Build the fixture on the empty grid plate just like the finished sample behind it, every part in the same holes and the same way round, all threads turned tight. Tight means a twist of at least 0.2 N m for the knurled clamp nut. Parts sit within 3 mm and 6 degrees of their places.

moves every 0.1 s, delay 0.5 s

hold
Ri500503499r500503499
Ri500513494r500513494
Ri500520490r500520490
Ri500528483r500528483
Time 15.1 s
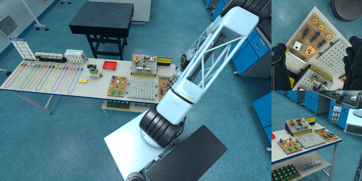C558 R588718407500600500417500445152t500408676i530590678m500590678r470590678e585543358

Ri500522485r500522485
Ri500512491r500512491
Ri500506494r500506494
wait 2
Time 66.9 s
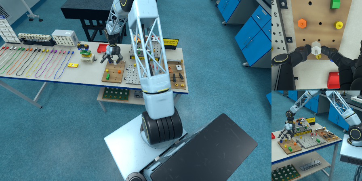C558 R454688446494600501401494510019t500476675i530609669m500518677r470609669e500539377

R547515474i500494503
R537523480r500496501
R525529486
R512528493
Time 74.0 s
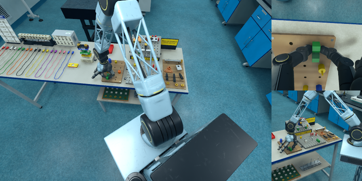C558 R432706417495600500401495510014t500479675i530616664m500516677r470615664e481540371

R565487495r500492504
R568496494r500493504
R569499494
R569503495
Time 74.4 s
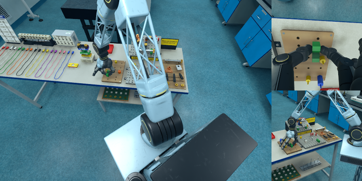C558 R441692416495600500401495510014t500479675i530606671m500516677r470605671e491529364

R568507494
R559517495
R546526496500501499500
R529531498
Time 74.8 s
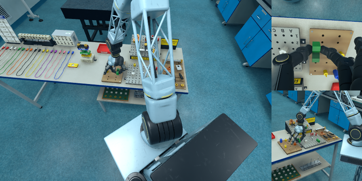C558 R468688414494600500401494510014t500479675i530600675m500516677r470596676e507523360

R514529499
R505520499
hold
R500501500
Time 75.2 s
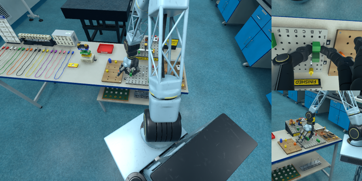C558 R492694412494600500401494510014t500479675i530600675m500516677r470595676e520523362

R500499500
hold
hold
R500500499501500500500
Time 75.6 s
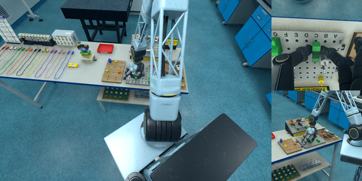C558 R496703412495600500401495511014t500479675i530600675m500516677r470595676e520528368

R499501499
R499502499501500500500
R499504500
R500505500
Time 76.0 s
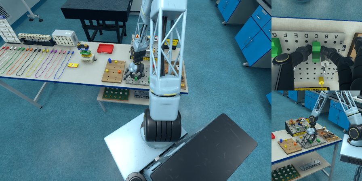C558 R496703412495600500401495511014t500479675i530600675m500516677r470595676e520528368

R500505500
R500505500
R500505500
R500506500
